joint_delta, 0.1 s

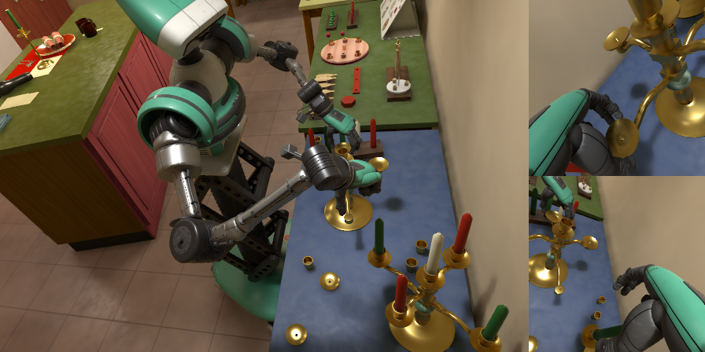R joints 38 60 -9 101 91 -92 -33, 457 -319 372, 0 0 -100, 55 84 0, 74, tips 15 2 124, 24 91 125, 6 91 126, -10 40 66, -21 39 60. L joints 39 46 -62 127 26 -73 51, 399 64 174, 0 -1 -100, -94 34 -1, 54, tips 15 -11 125, 24 -80 126, 6 -80 126, -10 -42 57, -22 -41 52. Torso joints 343. Base. Camera 503 -861 1022, -29 65 -70, 96 20 -22

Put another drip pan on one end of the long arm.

R331532570556492589492501t500500500i500499500m500500500r500500500l500500500 L511504512511518486496505t500503500i500498500m500497500r500500500l500500500
